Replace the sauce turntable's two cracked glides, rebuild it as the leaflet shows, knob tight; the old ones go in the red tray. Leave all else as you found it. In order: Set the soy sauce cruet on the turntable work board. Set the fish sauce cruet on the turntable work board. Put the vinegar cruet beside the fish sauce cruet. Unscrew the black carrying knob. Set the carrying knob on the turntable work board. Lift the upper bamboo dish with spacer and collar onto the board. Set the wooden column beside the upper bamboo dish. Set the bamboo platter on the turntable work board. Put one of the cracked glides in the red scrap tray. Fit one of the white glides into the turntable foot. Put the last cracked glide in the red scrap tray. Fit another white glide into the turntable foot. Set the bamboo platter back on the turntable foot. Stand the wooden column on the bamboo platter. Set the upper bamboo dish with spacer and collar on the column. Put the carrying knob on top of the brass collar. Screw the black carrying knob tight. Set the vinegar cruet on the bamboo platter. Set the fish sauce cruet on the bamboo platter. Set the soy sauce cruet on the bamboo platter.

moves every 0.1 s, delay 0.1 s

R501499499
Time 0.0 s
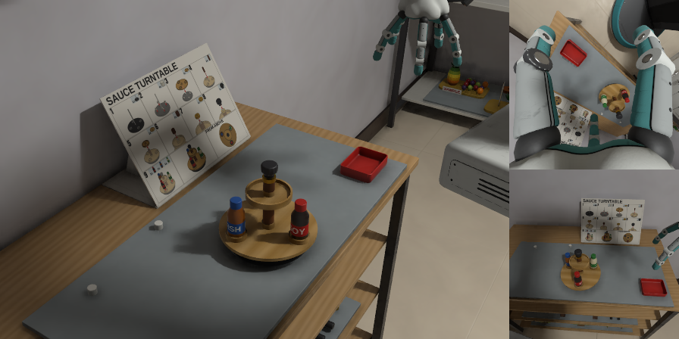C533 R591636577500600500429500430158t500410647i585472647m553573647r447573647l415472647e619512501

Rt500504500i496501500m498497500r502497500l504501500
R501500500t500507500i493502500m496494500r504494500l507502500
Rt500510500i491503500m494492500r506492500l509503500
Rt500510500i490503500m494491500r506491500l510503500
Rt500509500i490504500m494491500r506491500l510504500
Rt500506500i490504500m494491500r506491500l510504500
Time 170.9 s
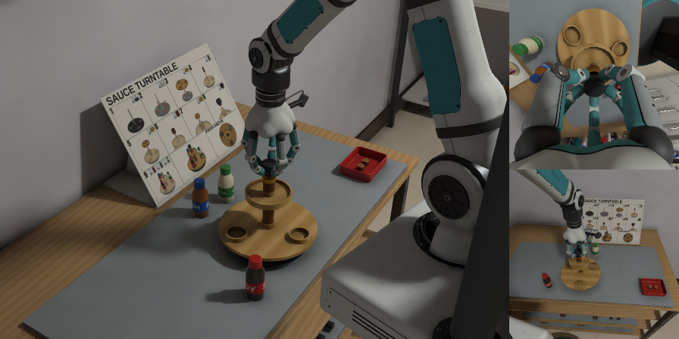C533 R508679528500600500482500402033t500476647i523492647m514520647r485520647l477493647e558550469

Rt500501500i498501499m499498499r503496498l502500499
R502499500500514500500t500505497i491503495m495492495r508490495l508503495
R502500500500535500500t500510495i485505492m491487491r512484492l515505492
R502499500500548500500t500512494i482506491m488485490r512483490l517505491
R502499500500551500500i483506491
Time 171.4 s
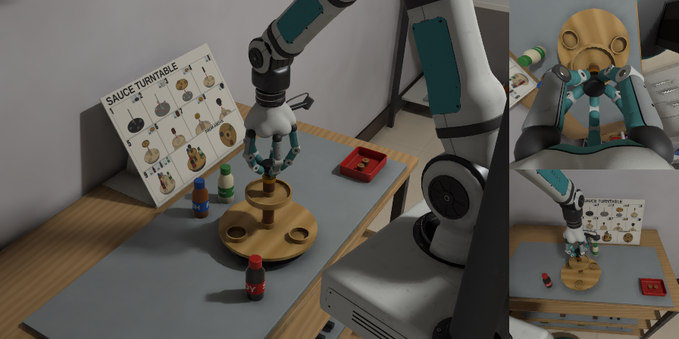C533 R508680528500600500451500413030t500477646i522493646m514518646r487519647l478493646e558550469

R502499500500552500500
R502499500500552500500t500511494
R502499500500552500500
R502499500500552500500
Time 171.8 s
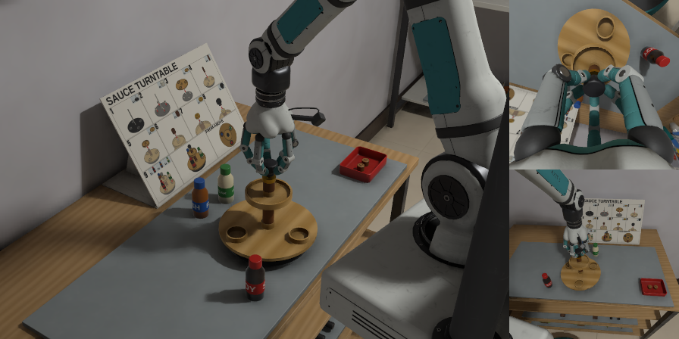C533 R508680528500600500404500473030t500477646i522493646m513518646r487519647l478493646e558550469

R502498500500552500500
R502498500500552500500
R502498500500552500500
R502498500500552500500
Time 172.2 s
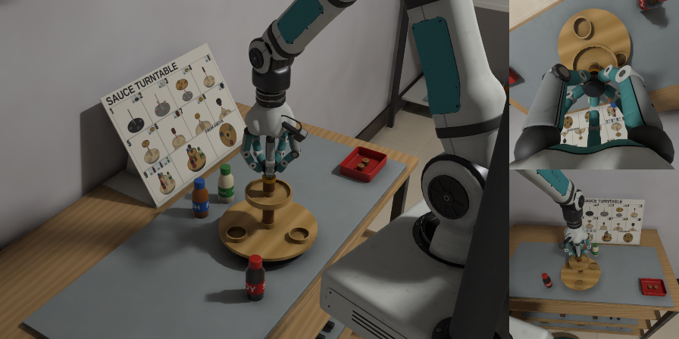C533 R508680528500600500413500549030t500477646i522493646m514518646r487519647l478493646e558550469

R502498500500553500500
R502498500500553500500
R502498500500552500500
R502498500500552500500
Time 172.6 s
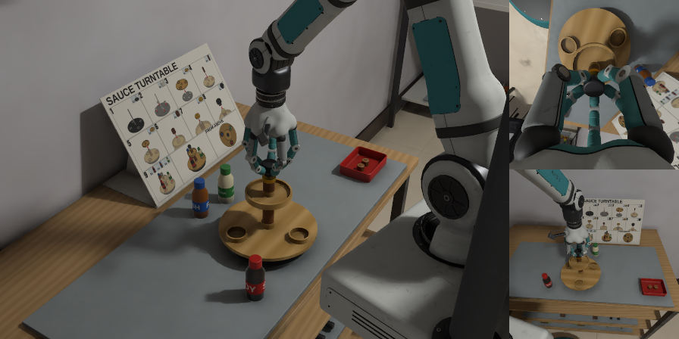C533 R509680528500600500473500596030t500477646i522493646m514518646r487519647l478493646e558550469

R502498500500552500500
R501498500500552500500m488487491r510483490
R501498500500552500500
R501498500500552500500
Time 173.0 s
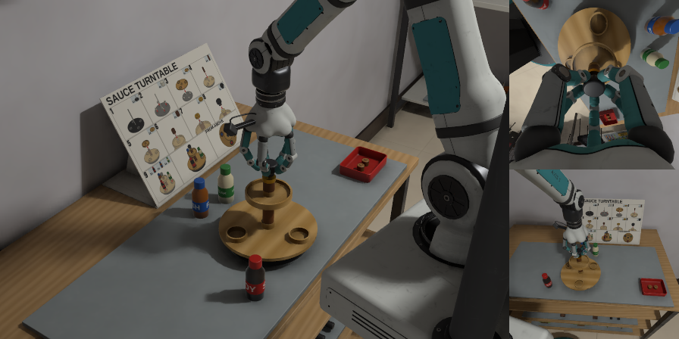C533 R509680528500600500549500587029t500477646i522493646m513518646r487518647l478493646e558550469

R501498500500552501500
R501498500500552501500
R501498500500552500500
R501498500500552500500i484505492m489488492r510485491l515506492
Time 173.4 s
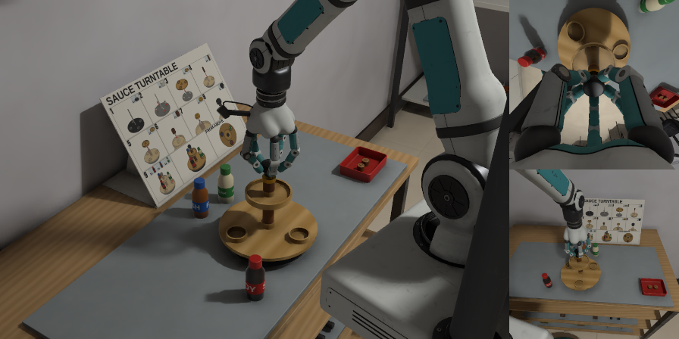C533 R509680528500600500596500527029t500477646i522493646m513518646r486518647l478493646e558550469

R501498500500552500500t500505497i492503496m495494496r505492496l507503496
R501498500500553500500t500499500i500500501m500499500r500499500l501500500
R501498500500543500500i501500500m500501500r500501500l499500500
R501498500501526500500t500499500m500501500
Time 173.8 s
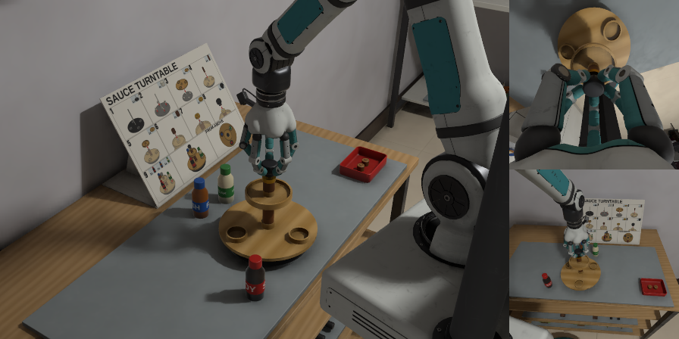C533 R509680528500600500588500453032t500475646i523492647m514519646r486519647l477492646e558550469

R501499500500500500500i501500499m500501499r500500499l500499499
R501500500500472500500t500499499i502500499m501501499r499500499l499499499
R502500500500454500500t500497500i503499500m502502499r498501499l498499500
R502499499500448500500t500498500l497499500
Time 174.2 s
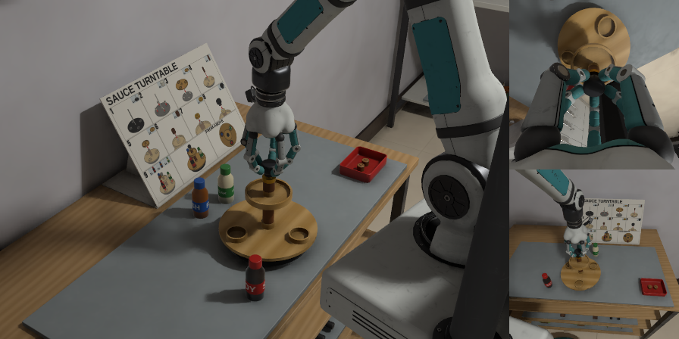C533 R508680528500600500594500466035t500474646i524492646m515521646r485521647l476491646e558550469

R502499499500448500500m501501500
R501499500500449500500m501502500r499502500l499500500
R501499500500449500500t500499501m501502501l499500501
R501499500500448500500i501499501
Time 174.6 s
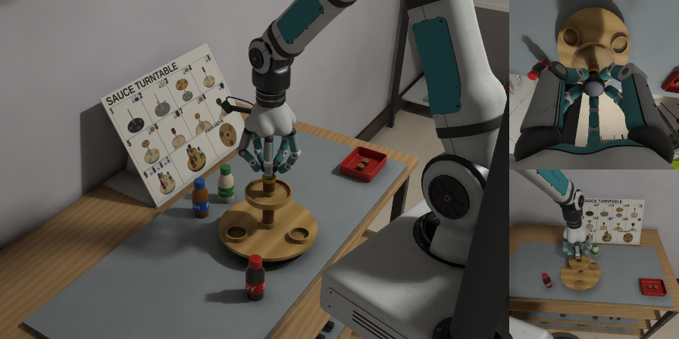C533 R509680528500600500591500542039t500473646i526492646m516522646r484522646l473491646e558550469

R502500499500448500500i501499500
R502500499499449500500t500499500
R501499500499449500500i501500500
R501499501500448501500
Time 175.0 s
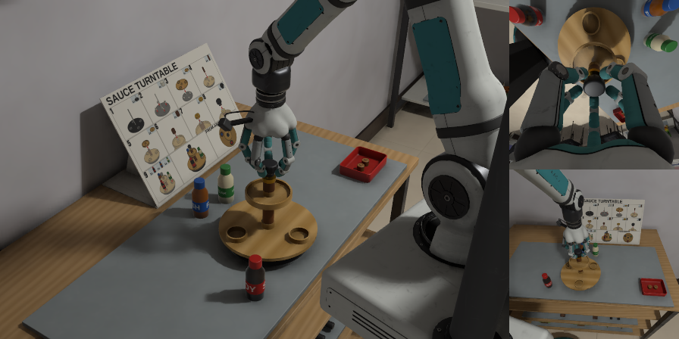C533 R509680528500600500536500593041t500471647i527491646m517523647r483523646l473491647e558550469

R501499500500448501500
R501499499500449500500
R501499499500449500500
R501499500500448500500
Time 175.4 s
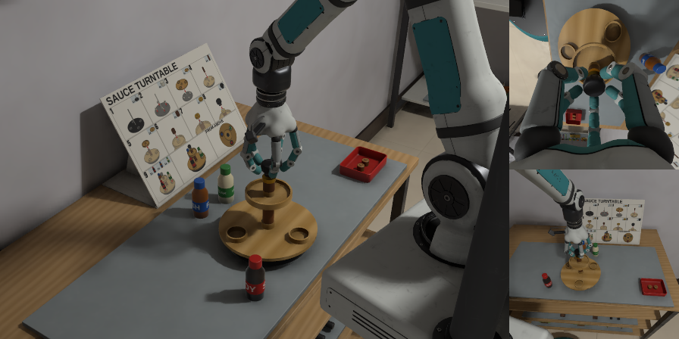C533 R509680528500600500460500592042t500471646i527491647m517523647r483523646l473491647e558550469

R502499500500448500500
R502499500500448500500
R501499500500449500500
R501499500500449500500
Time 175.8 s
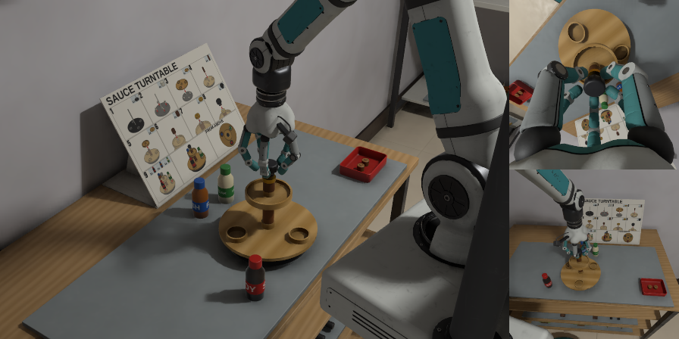C533 R509680528500600500407500537042t500471646i527491647m517523647r483523646l473491647e558550469

R501500500500448500500
R501500500500448500500
R501499500500449500500
R501499499500449501500
